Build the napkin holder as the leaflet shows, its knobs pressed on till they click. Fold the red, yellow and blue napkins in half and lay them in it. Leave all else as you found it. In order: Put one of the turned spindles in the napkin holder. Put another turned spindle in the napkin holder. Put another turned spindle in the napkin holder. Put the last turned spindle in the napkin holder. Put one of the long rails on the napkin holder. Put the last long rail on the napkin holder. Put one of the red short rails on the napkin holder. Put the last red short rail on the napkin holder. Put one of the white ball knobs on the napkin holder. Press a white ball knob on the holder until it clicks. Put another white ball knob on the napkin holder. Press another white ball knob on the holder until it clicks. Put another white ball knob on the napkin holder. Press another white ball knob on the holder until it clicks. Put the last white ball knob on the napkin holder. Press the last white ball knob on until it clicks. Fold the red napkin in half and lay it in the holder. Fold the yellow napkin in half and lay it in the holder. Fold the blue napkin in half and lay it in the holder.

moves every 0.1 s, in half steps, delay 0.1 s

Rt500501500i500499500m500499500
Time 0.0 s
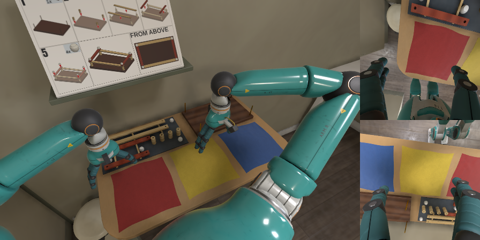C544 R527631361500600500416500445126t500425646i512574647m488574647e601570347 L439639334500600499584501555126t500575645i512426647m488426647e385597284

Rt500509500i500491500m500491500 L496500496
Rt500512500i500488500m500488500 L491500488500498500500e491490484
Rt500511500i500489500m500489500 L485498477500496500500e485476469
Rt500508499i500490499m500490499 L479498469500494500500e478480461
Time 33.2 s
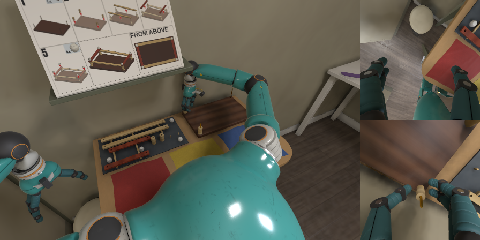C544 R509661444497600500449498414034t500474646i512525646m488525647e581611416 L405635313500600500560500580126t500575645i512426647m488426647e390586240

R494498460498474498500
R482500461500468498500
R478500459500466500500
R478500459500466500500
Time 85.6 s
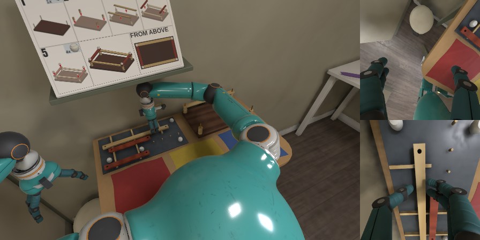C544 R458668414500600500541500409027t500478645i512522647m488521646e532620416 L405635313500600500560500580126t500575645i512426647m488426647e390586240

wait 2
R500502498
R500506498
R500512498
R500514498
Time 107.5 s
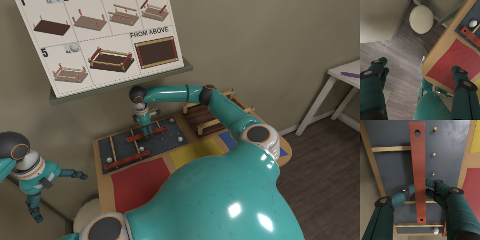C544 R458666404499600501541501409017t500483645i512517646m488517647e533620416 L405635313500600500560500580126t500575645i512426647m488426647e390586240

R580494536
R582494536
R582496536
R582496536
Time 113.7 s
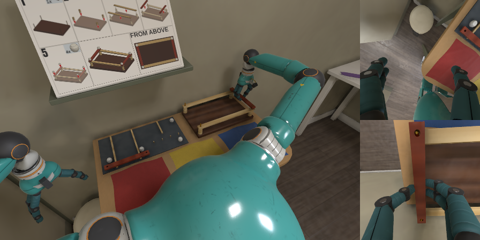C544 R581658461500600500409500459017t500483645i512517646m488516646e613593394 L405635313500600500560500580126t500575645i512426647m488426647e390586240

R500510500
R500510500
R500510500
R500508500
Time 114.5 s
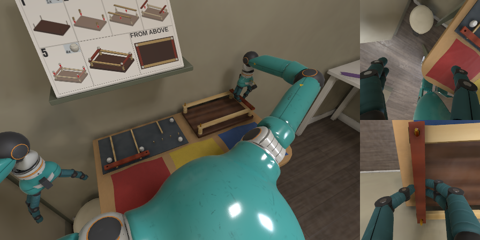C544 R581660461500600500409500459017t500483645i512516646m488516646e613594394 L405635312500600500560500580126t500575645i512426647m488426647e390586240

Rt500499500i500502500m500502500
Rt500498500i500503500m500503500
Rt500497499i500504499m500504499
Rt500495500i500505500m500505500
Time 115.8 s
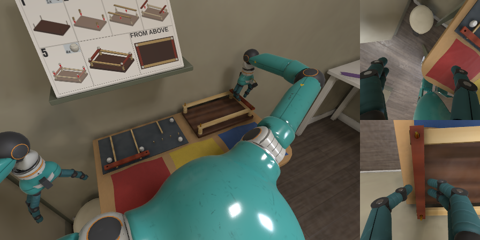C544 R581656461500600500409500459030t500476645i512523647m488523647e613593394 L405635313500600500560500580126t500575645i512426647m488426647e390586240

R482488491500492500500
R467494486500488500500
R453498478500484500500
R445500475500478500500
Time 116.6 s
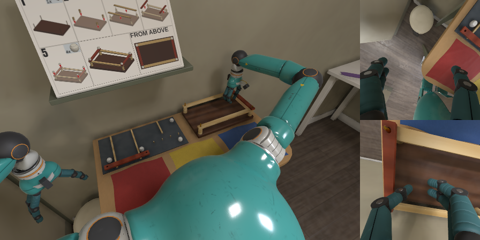C544 R563655452500600500425500434030t500476645i512523647m488523647e611594396 L405635313500600500560500580126t500575645i512426647m488426647e390586240

R453506480500466502500
R453506480500466502500
R451506480500468500500e487508515
R451506480500468500500
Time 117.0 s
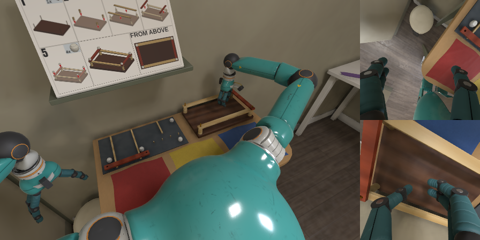C544 R552657448500600500443500418030t500476645i512523647m488523647e609596399 L405635313500600500560500580126t500575645i512426647m488426647e390586240

R453506480498468500500
R453508478498466500500
R453506480500466500500
R453506480500468500500
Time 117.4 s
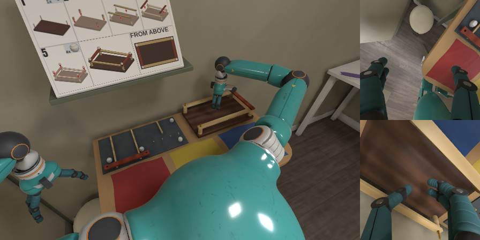C544 R542658443500600500466500406030t500476645i512523647m488523647e605600402 L405635313500600500560500580126t500575645i512426647m488426647e390586240

R451506478500468500500
R451506478500468500500
R453508480498468500500
R453508480498468500500
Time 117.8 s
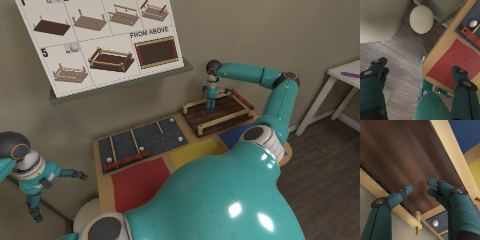C544 R532659438500600500489500401030t500476645i512523647m488523647e600604407 L405635313500600500560500580126t500575645i512426647m488426647e390585240

R453506480500468500500
R457506480500470502500
R461506482500472500500
R465504486500476500500
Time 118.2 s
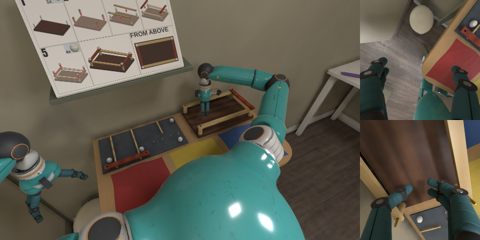C544 R523660434500600500512500401030t500476645i512523647m488523647e593608411 L405635313500600500560500580126t500575645i512426647m488426647e390586240

R471504489500482500500
R480504491500486500500
R488502493500490500500
R494500496
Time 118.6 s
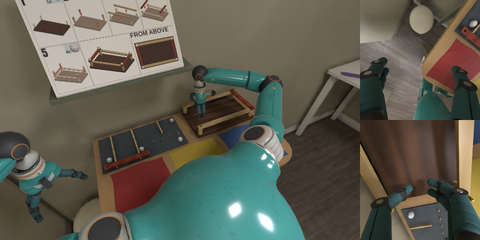C544 R518661432500600500523500403030t500476645i512523647m488523647e590610412 L405635313500600500560500580126t500575645i512426647m488426647e390586240

hold
hold
hold
R492502496500498500500
R480502491500496500500
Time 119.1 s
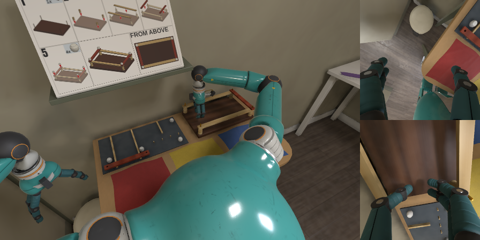C544 R517661432500600500524500403030t500476645i512523647m488523647e589610413 L405635313500600500560500580126t500575645i512426647m488426647e390585240

R467504484500492500500
R457504480500490500500
R445506473500490500500e455510516
R432506467500488500500
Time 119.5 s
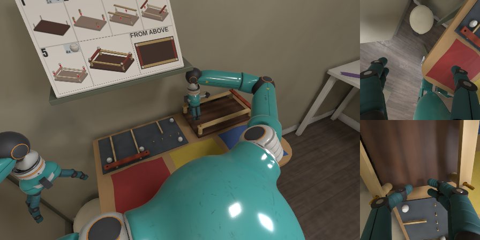C544 R508662427500600500531500405030t500476645i512523647m488523647e581613416 L405635313500600500560500580126t500575645i512426647m488426647e390585240

R424508464500484500500
R422508460498484500500
R424506454500490502500
R425504447
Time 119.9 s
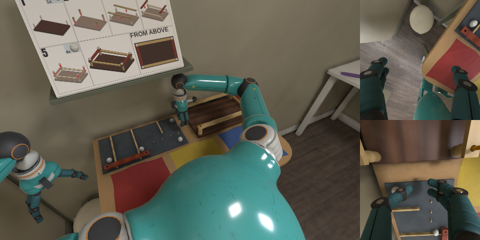C544 R494663419500600500540500408030t500476645i512523647m488523647e570616419 L405635313500600499560500580126t500575645i512426647m488426647e390585240

R429504443500498500500
R429504443
R429504441
R431504441
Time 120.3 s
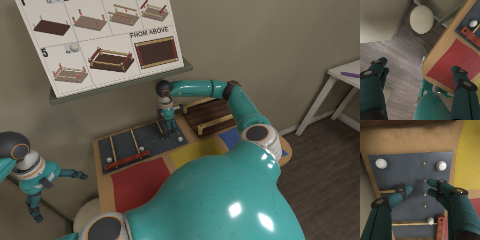C544 R477664405501600500541500409030t500476645i512523647m488523647e549620419 L405635313500600500560500580126t500575645i512426647m488426647e390585240

R431504441
R429502443
R429504441
R429504441500500502500e425482480
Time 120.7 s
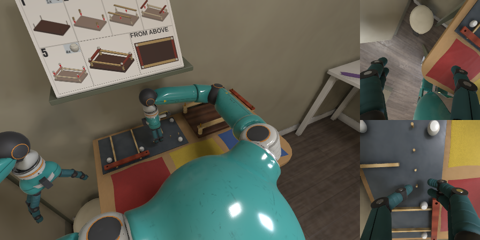C544 R462665393501600500541500409030t500476645i512523647m488523647e531621415 L405635313500600500560500580126t500575645i512426647m488426647e390585240

R431504441e429470477
R433502443
R437500449
R446504455
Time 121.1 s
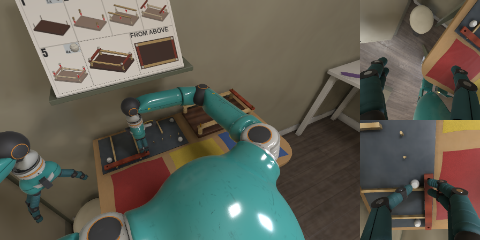C544 R449666381501600500541500409030t500476645i512523647m488523647e519617410 L405635313500600500560500580126t500575645i512426647m488426647e390586240

R452504462
R461506470
R463508474
R465508476
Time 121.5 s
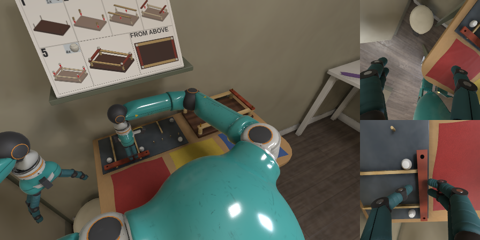C544 R438667373500600500541500409030t500476645i512523647m488523647e506617402 L405635313500600500560500580126t500575645i512426647m488426647e390586240

R471506481
R479504487
R490504492
hold
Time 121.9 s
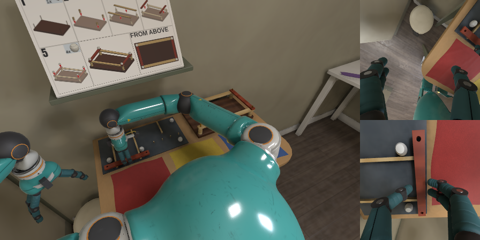C544 R433668370500600500541500409030t500476645i512523647m488523647e502617398 L405635313500600500560500580126t500575645i512426647m488426647e390586240

hold
hold
R500502500
R500506500
R502512498
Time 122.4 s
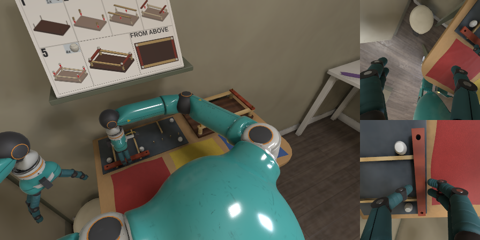C544 R433669370500600500541500409030t500476645i512523647m488523647e502618399 L405635313500600500560500580126t500575645i512426647m488426647e390586240

R502514498
R500514500
R500514500
R500514500
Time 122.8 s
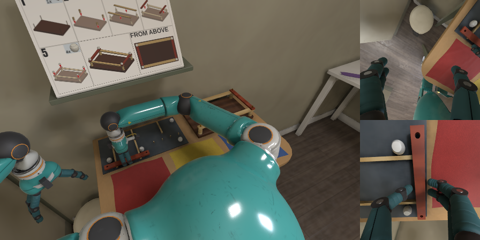C544 R433672370500600500541500409030t500476645i512523647m488523647e502619398 L405635313500600500560500580126t500575645i512426647m488426647e390586240

R500510500
hold
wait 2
Rt500505500i500495500m500495500
hold
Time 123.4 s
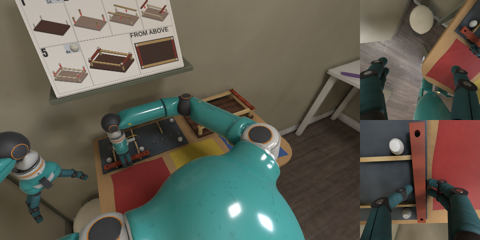C544 R433673369500600500541500409030t500476645i512523647m488523647e502620398 L405635313500600500560500580126t500575645i512426647m488426647e390586240

Rt500505500i500495500m500495500
Rt500505500i500495500m500495500
Rt500505500i500495500m500495500
Rt500501500i500499500m500499500
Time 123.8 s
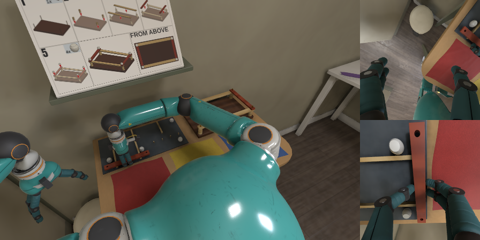C544 R433673369500600500541500409019t500482646i512518647m488518647e502620398 L405635313500600500560500580126t500575645i512426647m488426647e390586240

Rt500506497i500495498m500495498
Rt500512495i500491496m500490496
Rt500516493i500487495m500487495
hold
Rt500516494
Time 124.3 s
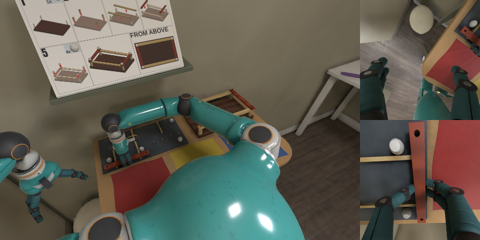C544 R433673370500600500541500409017t500483645i512517646m488517646e502620398 L405635313500600500560500580126t500575645i512426647m488426647e390586240

hold
hold
R500490500
R500480500
R502474502
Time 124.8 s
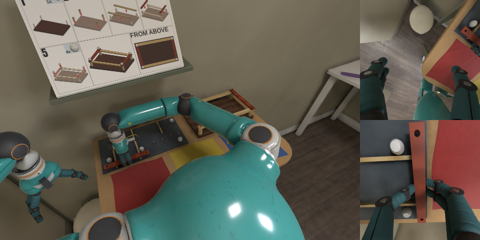C544 R433671370500600500541500409017t500483645i512517646m488517647e502619399 L405635313500600500560500580126t500575645i512426647m488426647e390586240

R506474506500502500500
R515480513500510500500
R525488521500518500500
R537492528498526500500
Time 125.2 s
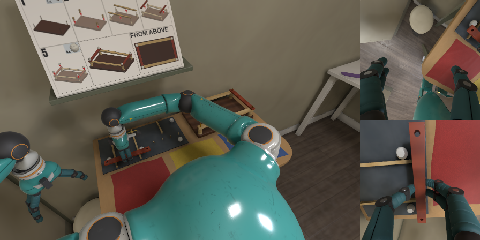C544 R436667372500600500536500407017t500483645i512517646m488517647e504617400 L405635313500600500560500580126t500575645i512426647m488426647e390586240

R546494536496530500500
R548494542496532500500
R550492544498534498500
R552492542498534498500
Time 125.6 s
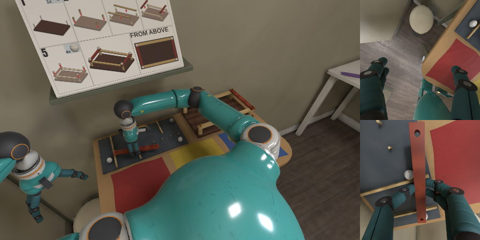C544 R445666380499600498514498401017t500483645i512517646m488517647e513618407 L405635313500600500560500580126t500575645i512426647m488426647e390586240

R552492542498534500500
R552494542498532500500
R550492544498534500500
R550492542496534498500
